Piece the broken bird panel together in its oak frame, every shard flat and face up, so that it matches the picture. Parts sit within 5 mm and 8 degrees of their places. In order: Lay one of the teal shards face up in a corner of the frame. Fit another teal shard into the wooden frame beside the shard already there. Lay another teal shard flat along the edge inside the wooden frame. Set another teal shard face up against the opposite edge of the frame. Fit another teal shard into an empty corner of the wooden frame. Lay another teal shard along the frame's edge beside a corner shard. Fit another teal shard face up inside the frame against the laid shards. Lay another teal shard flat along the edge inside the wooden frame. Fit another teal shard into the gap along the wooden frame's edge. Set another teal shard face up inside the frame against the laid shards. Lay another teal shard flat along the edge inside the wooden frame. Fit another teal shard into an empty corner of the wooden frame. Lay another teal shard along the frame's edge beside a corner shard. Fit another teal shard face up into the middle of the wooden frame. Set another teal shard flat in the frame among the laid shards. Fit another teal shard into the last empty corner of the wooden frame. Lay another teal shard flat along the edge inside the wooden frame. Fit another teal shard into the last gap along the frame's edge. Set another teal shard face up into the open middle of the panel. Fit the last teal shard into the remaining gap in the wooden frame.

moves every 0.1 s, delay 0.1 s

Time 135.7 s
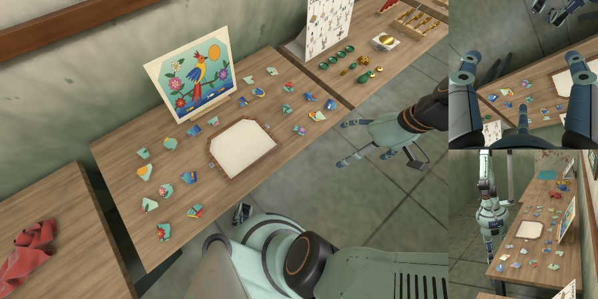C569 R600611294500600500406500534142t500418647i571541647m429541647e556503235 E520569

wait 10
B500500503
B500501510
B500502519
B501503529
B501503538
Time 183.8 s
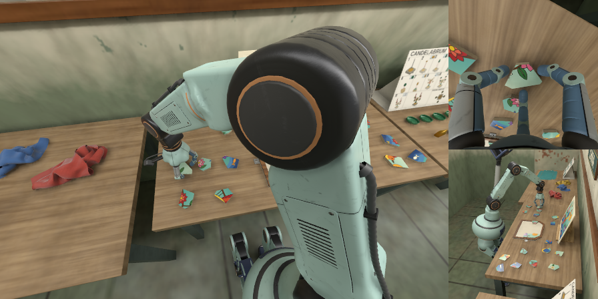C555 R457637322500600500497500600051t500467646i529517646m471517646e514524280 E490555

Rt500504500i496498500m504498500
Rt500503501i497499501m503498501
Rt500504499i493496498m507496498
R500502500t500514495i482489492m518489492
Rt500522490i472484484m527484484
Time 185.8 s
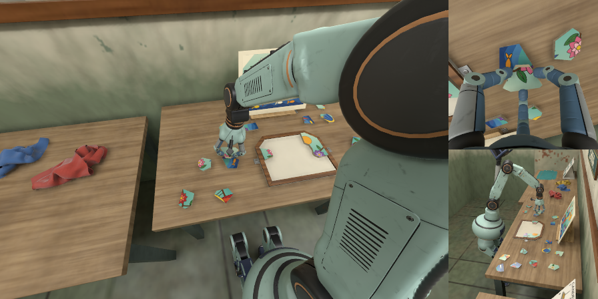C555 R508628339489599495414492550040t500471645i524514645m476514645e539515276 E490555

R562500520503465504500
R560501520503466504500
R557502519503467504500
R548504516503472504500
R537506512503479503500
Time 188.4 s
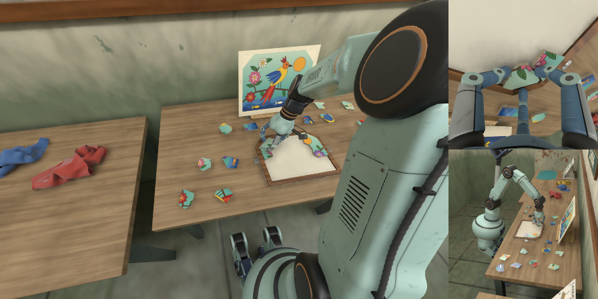C555 R547634352480598491406479475046t500468646i526515646m474515646e551521288 E490555

R496500500
R495500501
R494500501
R495500500
R496500500
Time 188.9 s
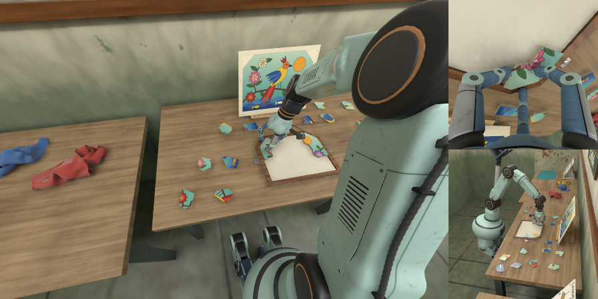C555 R544634352480598491406479475046t500468646i526515646m474515646e550521288 E490555

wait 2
Rt500501499
hold
R500499500t500502499
R501492500
R503485500499500500500t500496500i506504500m494504500
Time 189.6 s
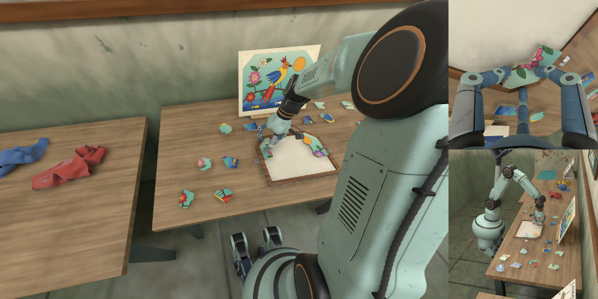C555 R544632352480598491406479475046t500468645i526515646m474515646e550520287 E490555

R508487499499502500500t500489501i511506501m490506501
R515493497499505499500t500489501m490506501
R528494495499509498500t500493501
R541494494498513497500i503502500
R552494492498517496500
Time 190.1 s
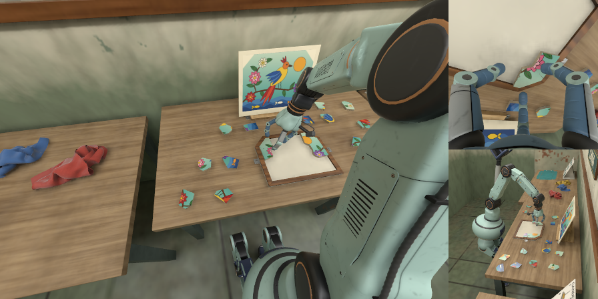C555 R556627350482598491403481488070t500457646i537521646m463521647e553519284 E490555

R558495491498519495500
R560497490498519495500
R561499490498520495500
R560501490498520496500
R561501490498520496500
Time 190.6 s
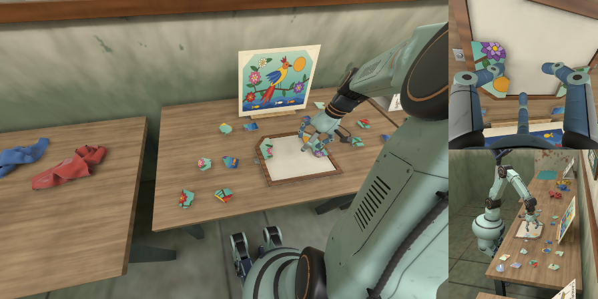C555 R589626345486599494404488525071t500457647i538522646m463521647e562519283 E490555

R562502491498520495500
R561502491499520495500
R562502490499520495500
R561502490499520496500
R561502491500520496500
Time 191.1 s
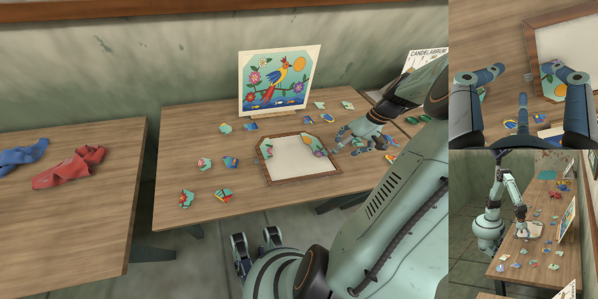C555 R623626340491600496420495560071t500457647i538522646m463521647e576524286 E490555

R560503491500520495500
R562503490500521495500
R561504490500520496500
R559507491501519497500
R556509492501519496500
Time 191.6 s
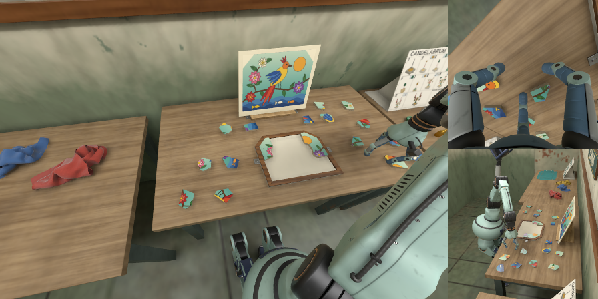C555 R656629335496600499448499586071t500457647i538522646m463521647e594534288 E490555

R547508493500516497500
R537507494501512497500
R525506496501508498500
R514504498500505499500
R505502500500502499500
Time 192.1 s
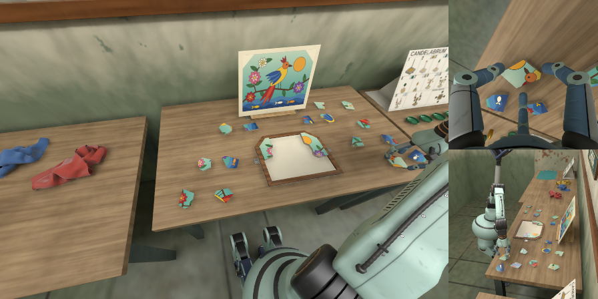C555 R674632332499600500467500594071t500457647i538522646m463521647e605543288 E490555

hold
R500500500
hold
R500501500
R499507501
R499513501t500506500i495497500m505497500
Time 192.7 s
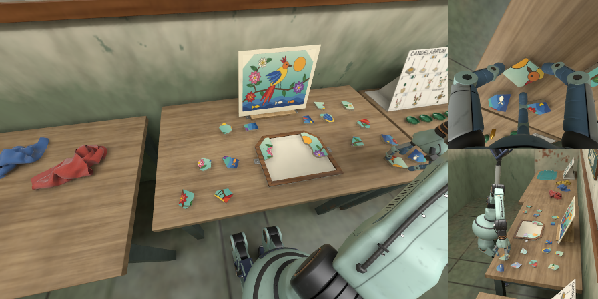C555 R675633332500600500467500595071t500457647i538522646m463521647e605543288 E490555

R500514501t500502500i497498500m503498500
R500510500t500510498i487493497m513493497
Rt500505500i496497500m505497500
Ri497498501
Rt500507499i492495498m509495498
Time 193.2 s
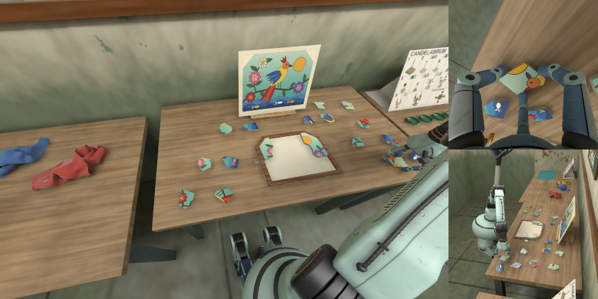C555 R675637332500600500467500595057t500463646i531518646m468518646e606544289 E490555

Rt500516495i480488492m521488492
Rt500524491i471483486m530483486
R500502500i473484487
R500500500t500522492i474485488
R500491500i475486488
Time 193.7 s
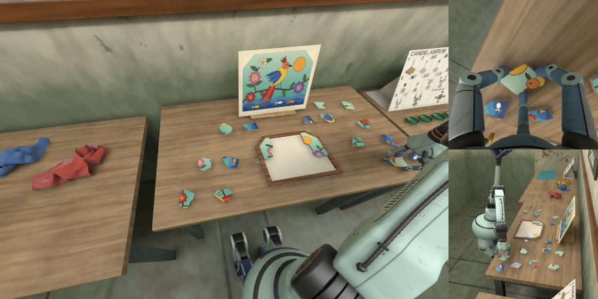C555 R675637332500600500467500595052t500465646i528516645m470518646e606545289 E490555

R499482500500499500500m528483487
R493483502500496500500
R485491504500492500500
R474493508500486499500
R462493510500480499500
